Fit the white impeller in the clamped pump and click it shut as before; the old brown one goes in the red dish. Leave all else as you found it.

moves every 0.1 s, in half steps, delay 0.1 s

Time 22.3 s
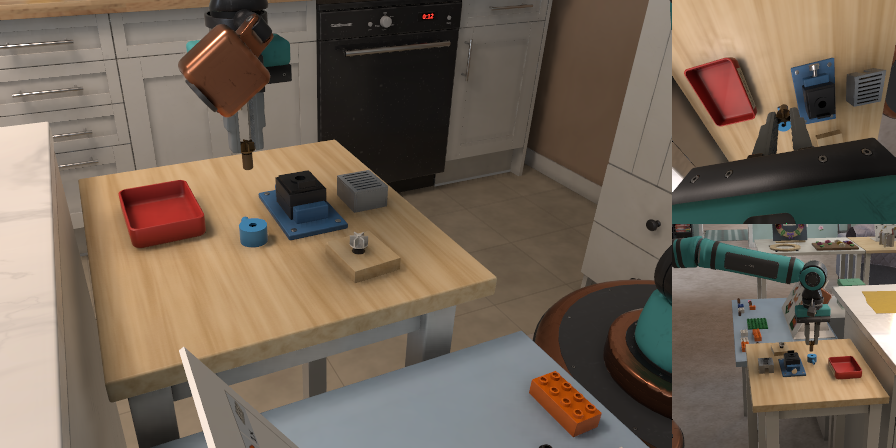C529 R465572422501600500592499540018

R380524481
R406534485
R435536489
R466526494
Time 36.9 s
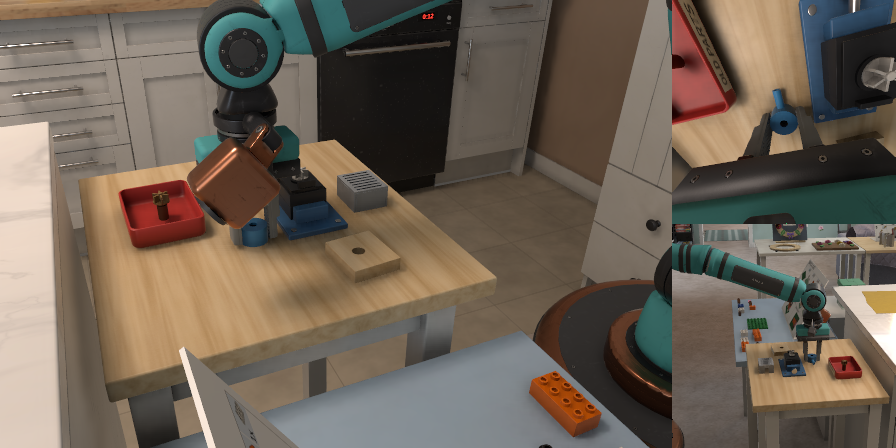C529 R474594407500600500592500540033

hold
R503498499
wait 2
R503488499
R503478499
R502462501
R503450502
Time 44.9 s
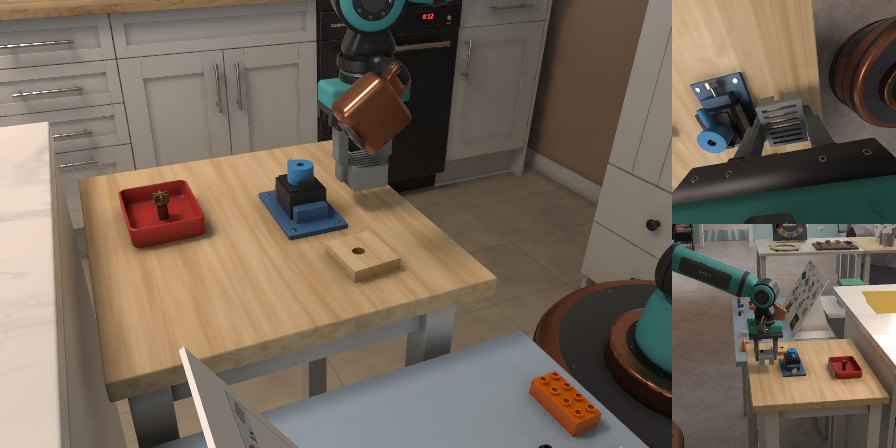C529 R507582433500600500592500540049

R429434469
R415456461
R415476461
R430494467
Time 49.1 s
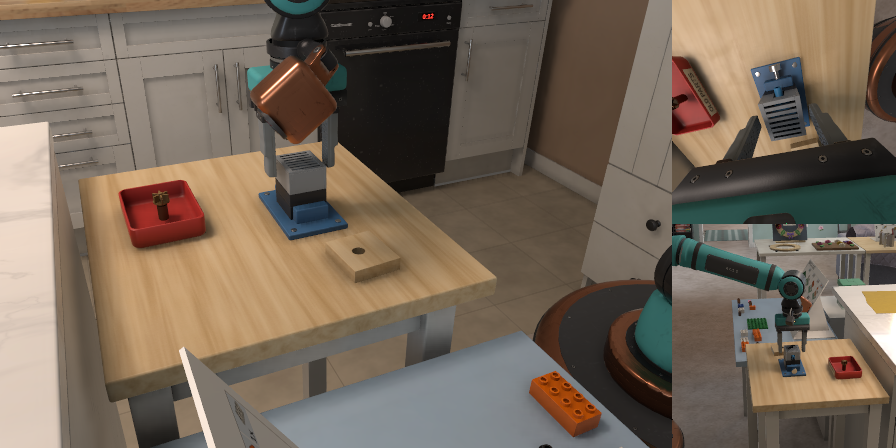C529 R487576425500600500592500540068

R503404499
R503420499
R500450500
R500474500
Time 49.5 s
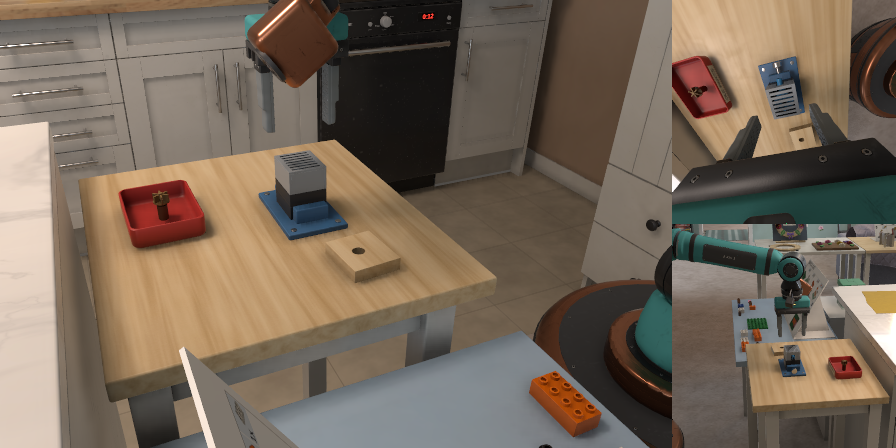C529 R487562425500600500592500540068

hold
R503496499
hold
hold
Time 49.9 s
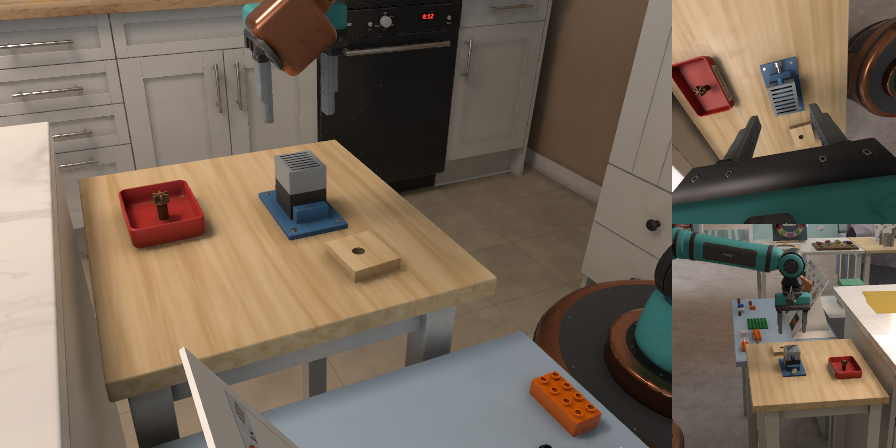C529 R487562425500600500592500540068

hold
hold
hold
hold
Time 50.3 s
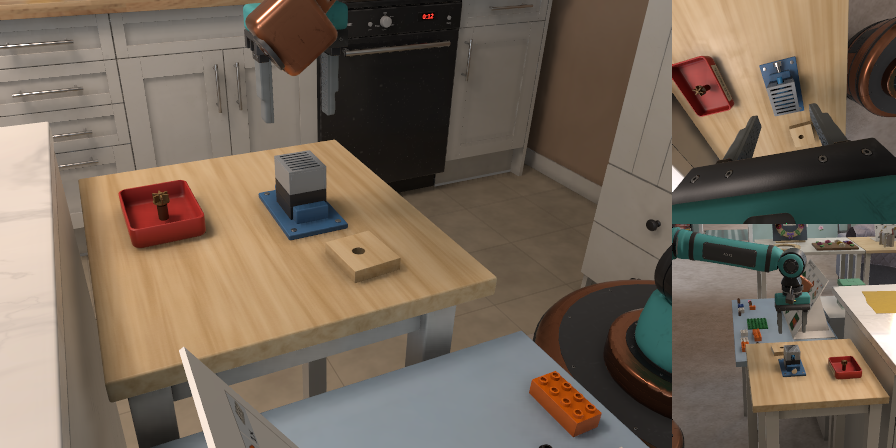C529 R487562425500600500592500540068

hold
hold
hold
hold
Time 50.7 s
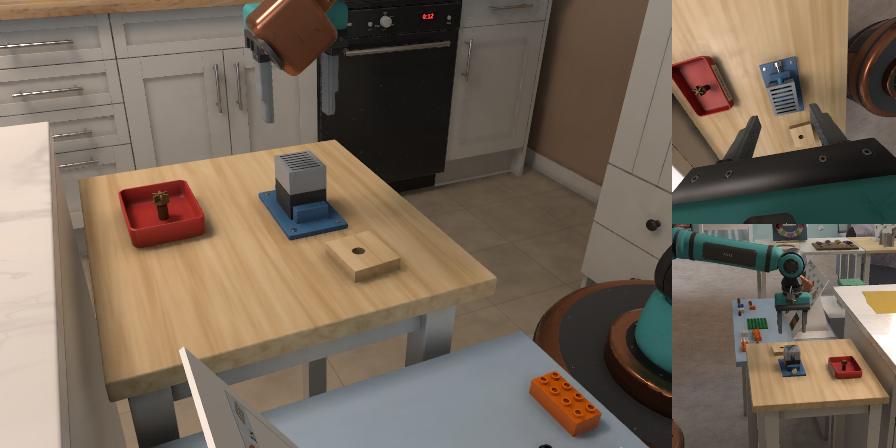C529 R487562425500600500592500540068

done
